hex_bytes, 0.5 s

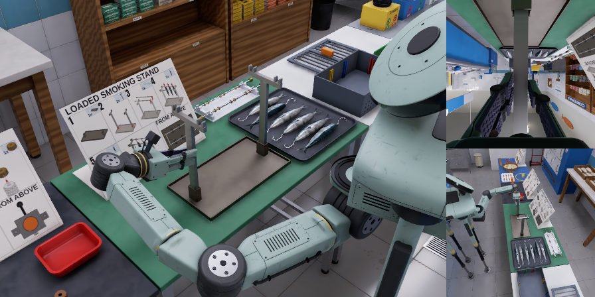R -121 763 955, 67 34 66, -70 0 71, 25. Base. Camera 947, -2 61 79, 100 2 0

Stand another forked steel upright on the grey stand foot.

80D8028067FA80280995C800800800
